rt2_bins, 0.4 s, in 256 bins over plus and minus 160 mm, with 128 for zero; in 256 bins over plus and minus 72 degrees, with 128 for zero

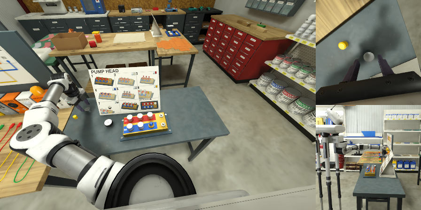R 759 427 54, 1 0 -100, 96 -29 1, 50. Base. Head -7 50. Camera 247 -10 605, 64 -8 -76, -12 -99 0

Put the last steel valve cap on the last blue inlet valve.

0 129 127 108 128 128 128 138 128 128 128 128 128
